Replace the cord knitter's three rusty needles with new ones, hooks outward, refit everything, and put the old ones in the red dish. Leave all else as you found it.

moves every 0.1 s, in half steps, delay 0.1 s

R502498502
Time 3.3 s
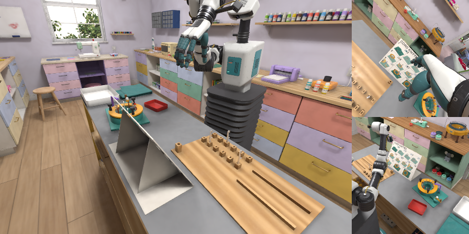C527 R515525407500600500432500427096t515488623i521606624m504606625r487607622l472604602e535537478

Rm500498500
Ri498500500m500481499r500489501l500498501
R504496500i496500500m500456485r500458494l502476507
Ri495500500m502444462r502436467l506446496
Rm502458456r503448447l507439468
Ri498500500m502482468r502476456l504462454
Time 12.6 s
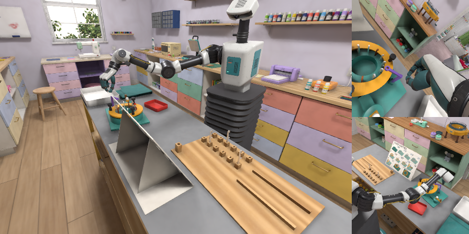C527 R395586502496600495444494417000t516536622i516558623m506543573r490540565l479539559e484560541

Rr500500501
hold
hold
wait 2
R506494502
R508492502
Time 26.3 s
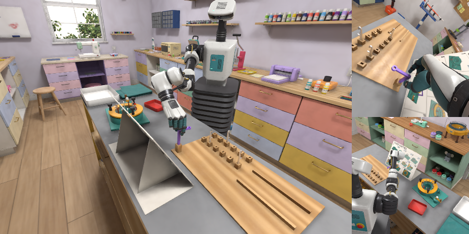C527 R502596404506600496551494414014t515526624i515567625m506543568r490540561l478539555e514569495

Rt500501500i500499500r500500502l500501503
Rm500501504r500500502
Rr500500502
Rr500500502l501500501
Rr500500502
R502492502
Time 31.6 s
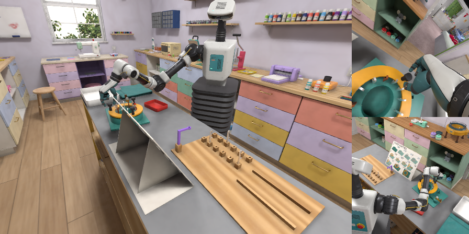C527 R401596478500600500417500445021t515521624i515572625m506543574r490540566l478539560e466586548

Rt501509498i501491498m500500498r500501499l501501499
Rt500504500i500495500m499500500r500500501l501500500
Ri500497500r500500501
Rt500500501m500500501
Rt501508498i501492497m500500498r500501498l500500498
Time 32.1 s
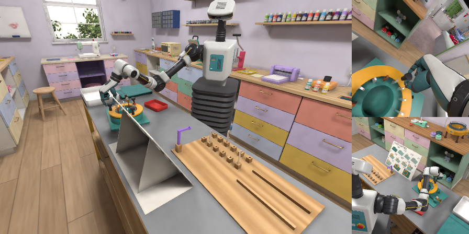C527 R402596478500600500417500445011t515528624i515565625m506543573r490540566l479539559e466586548

Rt502516495i503484495m501500497r500500497
Rt502518494i503483494m500500497l501500497
Rt502520494i503481494m500500497r500500497l501500497
Rm500500497r500500497
Rm500500497r500500497l500500498
Rm500500497r500500497l500500498
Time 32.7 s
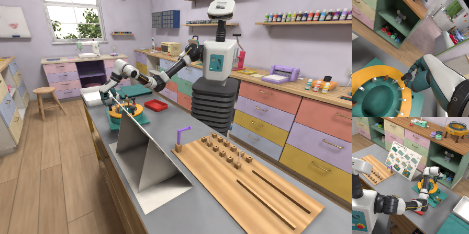C527 R402596478500600500417500445009t515529624i516564625m506543568r491540561l479539555e466586548

R502496500500498500500
R502496500500484500500m500500497r500501497l500501498
R504496500500468500500
R504496500498456500500
R502496500498446500500m500501498r499501498l500501499
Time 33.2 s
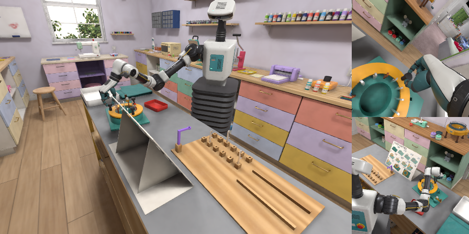C527 R402596478500600500429500429009t515529624i516564625m506543565r491541558l479540552e463584552

R502496500500436500500
R502496500500430500500
R502496500500434500500m500501499r500502499l500501499
R502496502498438500500
R502496502500430500500
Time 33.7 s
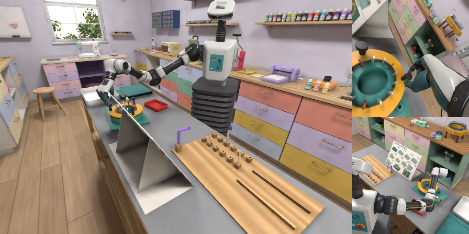C527 R401596478499600500481500402010t516529624i516563625m506545563r490543556l478542551e457576555

R502496502500422500500
R502496500500426500500
R504496500500440500500t501515496i501487496
R504496502500466500500t499505499i500495499
R504496502t499499500i500501500
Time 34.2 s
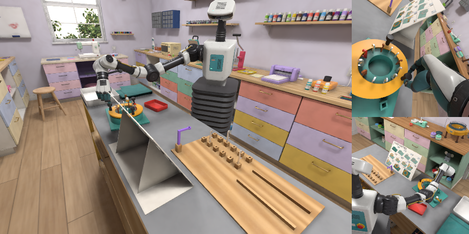C527 R401596478500600500536499407011t517528624i516564625m506545562r490543556l478542551e456564540

Rt499497500i501503500
Rt499495500i501505500
Rt499494500i500507500m500499505r500498504l500498504
Rt499496500i499505500m500498507r500499504l500499503
Rm500499508r500498507l501498506
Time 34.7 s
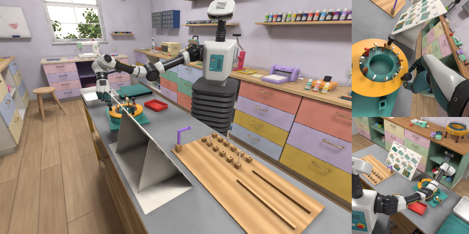C527 R401596478500600500536500407021t516522624i516571625m506544567r490542559l478540554e456564540

R502496502t499495500i499505500m500500506r500500504
R494496504504500502500m500500505r500500504l500500503
R486494506506500504500r500500502l500500502
R482492506508500504500r500500502l500500502
R480494506508500504500
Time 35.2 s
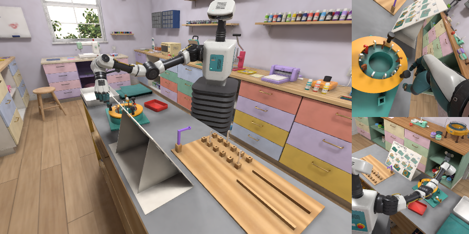C527 R397596479498600505536505407027t515517624i515576625m506543574r490541565l478539559e457558535

R484494506508500504500r500499501
R494494512506504504500r500499501
R510494516502506502500
R518498522502508500500
R520496520500508500500
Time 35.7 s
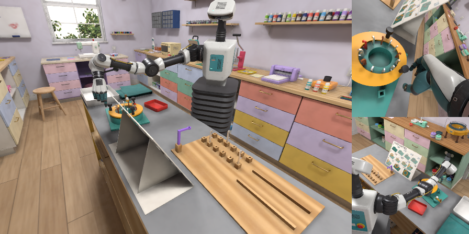C527 R396596481497600508533509406028t515517624i515576625m506543574r490540566l479539559e456558536

R522496512500510500500
R528498508500514500500
R530498512500514498500i502496500
R528496520500514498500i502493500
R520496526500516498500i503490500
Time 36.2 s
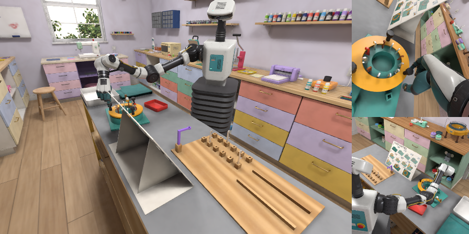C527 R401596483498600508521508403032t515517624i514585625m506543574r490540566l479539559e456569548

R514498532502516500500i502487500
R510498538502516500500i502485500
R504498540500516500500i500483499
R480498530500516500500i499487499
R460498510500516498500i499501500
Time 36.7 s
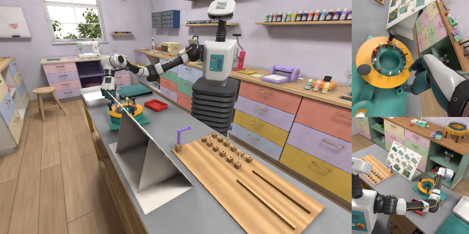C527 R402596492499600509507509401024t515517624i516569625m506543574r490540566l479539559e453571563

R462496480500516498500i499506500
R480494460500516500500i499507500
R508494462500516502500
R526494476500516502500
R530496490500516502500
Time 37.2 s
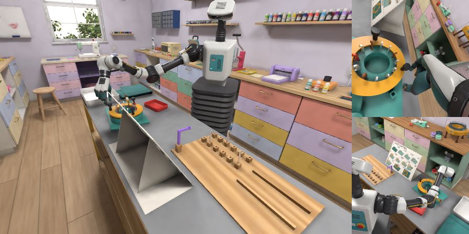C527 R399596485500600509490509401028t515517624i513577625m506543574r490540566l479539559e456572553

R532496492500514500500i501501501
R536496496500514498500i502498501
R536498504500514498500i503493500
R528498516500514500500i503490500
R522498524500514500500i503487499
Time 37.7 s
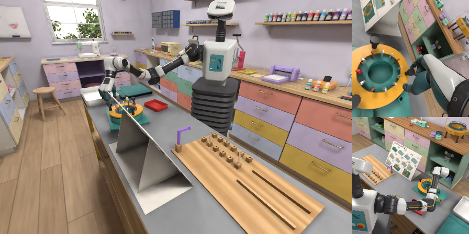C527 R406596484502600508477508403032t515517624i516585626m506543574r490540566l479539559e456576560

R522498530502514500500i501486499
R518498534502516500500i500484499
R492498534500516498500
R468496526500516498500i499502500
R458496500500516500500i499506500
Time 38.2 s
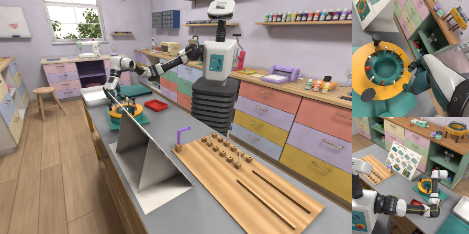C527 R405596491503600508465509407025t515517624i516570625m506543574r490540566l479539559e454573572

R466496474500514500500
R492496462500514500500i499503500
R514494466500516502500
R524494476500516502500
R528494482500514500500i501501501
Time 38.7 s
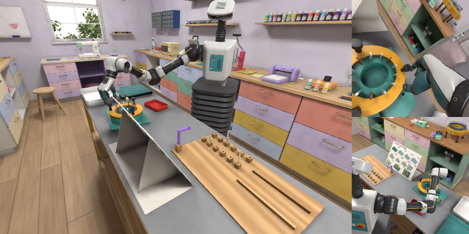C527 R401596485504600508451509413029t515517624i513579625m506543574r490540566l479539559e458578558

R532496486500514500500
R534498492500514500500i503494500
R534498502500512500500i503490500
R532498512500514500500i503487499
R532498520502516500500i502485499
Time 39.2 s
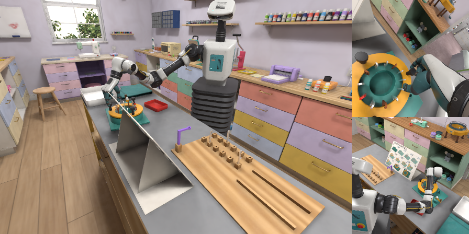C527 R410596482505600506439508421030t515517624i517581626m506543574r490540566l479539559e460582559

R528498524502516498500i500485499
R504498534500514498500i499494499
R480496538500514500500i498503500
R462496518500516500500i499506501
R458496492500516500500
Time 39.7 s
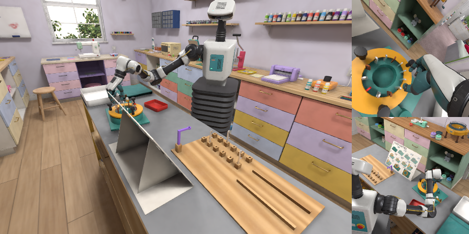C527 R407595490506600506429508430027t515517624i515574625m506543574r490540566l479539559e458580567

R478498470500516500500
R502496464500514500500
R514496470502514500500
R518494472500514502500
R524496476500514502500
